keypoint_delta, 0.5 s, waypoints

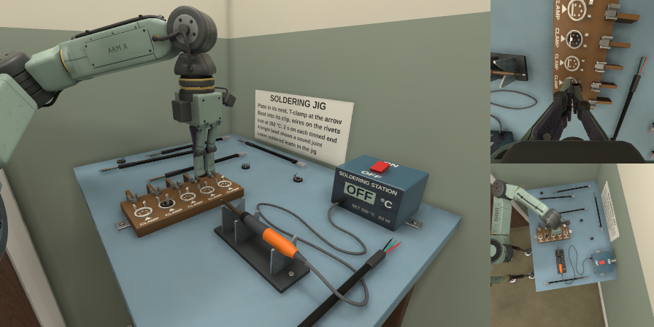R -89 203 480, -1 100 0, -69 -1 73, 0. Base. Camera 283, 0 38 92, 100 0 0

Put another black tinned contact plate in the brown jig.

R507521497498500501506500496 B500500500
